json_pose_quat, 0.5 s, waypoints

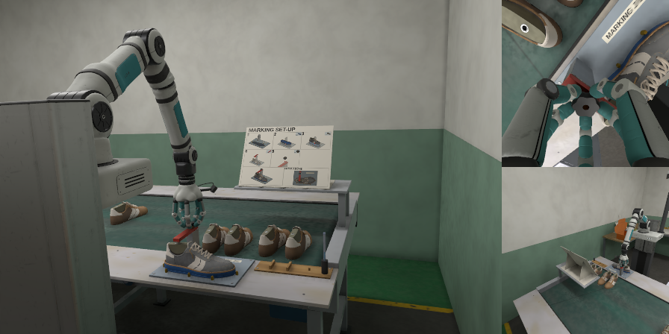R 574 26 145, 0 0 -100, -97 25 0, 30, tips 0 -23 147, 22 -7 146, 15 19 146, -13 18 146, -21 -8 146. Base. Camera -626 -634 578, 93 32 -17, 32 -95 -5
{"arm": {"position": [0.574, 0.026, 0.145], "rotation": [0.001, 0.611, -0.792, -0.002], "gripper": 0.030, "thumb": [0.000, -0.023, 0.147], "index": [0.022, -0.007, 0.146], "middle": [0.015, 0.019, 0.146], "ring": [-0.013, 0.018, 0.146], "little": [-0.021, -0.008, 0.146]}, "base": [0.000, 0.000, 0.000]}

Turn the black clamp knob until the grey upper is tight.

{"arm": {"position": [0.574, 0.025, 0.146], "rotation": [0.000, 0.147, -0.989, 0.001], "gripper": 0.015, "thumb": [0.000, -0.011, 0.141], "index": [0.008, -0.002, 0.138], "middle": [0.003, 0.005, 0.138], "ring": [-0.004, 0.005, 0.138], "little": [-0.007, -0.002, 0.138]}}
